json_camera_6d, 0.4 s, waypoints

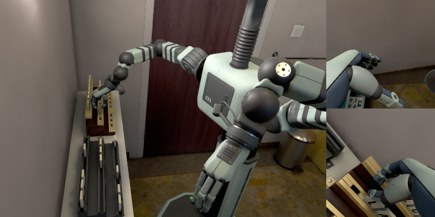R -313 -9 1255, -14 83 54, -95 3 -30, 19, tips 12 24 104, 19 55 106, 5 55 105, -8 34 55. L 100 169 542, -10 83 55, 66 -36 66, 81, tips 13 10 103, 18 -89 104, 3 -89 105, -11 -90 102. Base. Camera 862, 10 -83 -55
{"right": {"position": [-0.313, -0.009, 1.255], "rotation": [0.268, 0.555, -0.787, -0.953, 0.033, -0.302], "gripper": 0.019, "thumb": [0.012, 0.024, 0.104], "index": [0.019, 0.055, 0.106], "middle": [0.005, 0.055, 0.105], "ring": [-0.008, 0.034, 0.055]}, "left": {"position": [0.100, 0.169, 0.542], "rotation": [-0.741, -0.430, 0.516, 0.664, -0.357, 0.657], "gripper": 0.081, "thumb": [0.013, 0.010, 0.103], "index": [0.018, -0.089, 0.104], "middle": [0.003, -0.089, 0.105], "ring": [-0.011, -0.090, 0.102]}, "base": [0.000, 0.000, 0.000]}

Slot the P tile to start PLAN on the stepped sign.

{"right": {"position": [-0.319, 0.079, 1.132], "rotation": [0.199, 0.565, -0.801, -0.975, 0.028, -0.222], "gripper": 0.020, "thumb": [0.013, 0.023, 0.104], "index": [0.019, 0.055, 0.106], "middle": [0.005, 0.055, 0.105], "ring": [-0.008, 0.034, 0.056]}, "left": {"position": [0.099, 0.170, 0.541], "rotation": [-0.741, -0.431, 0.515, 0.664, -0.358, 0.656], "gripper": 0.081, "thumb": [0.013, 0.010, 0.103], "index": [0.018, -0.089, 0.104], "middle": [0.003, -0.089, 0.105], "ring": [-0.011, -0.090, 0.102]}, "base": [0.000, 0.000, 0.000]}
